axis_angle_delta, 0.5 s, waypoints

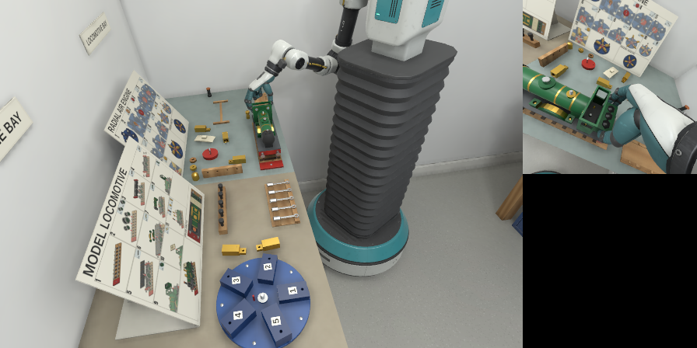R 393 -278 947, 12 22 -97, 87 -50 0, 53, tips 15 13 124, 24 81 125, 6 81 125, -10 43 56, -22 42 51. Base. Camera 989 597 1553, -40 -62 -67, -80 60 -8

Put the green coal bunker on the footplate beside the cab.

position: 0.0 0.0 -0.8; gripper: 3.8; thumb: 0.1 2.2 -0.4; index: -0.1 -1.0 -0.1; middle: 0.0 -1.2 -0.3; ring: 0.0 0.0 0.0; little: 0.0 0.0 0.0
base: 0.0 0.1 0.0
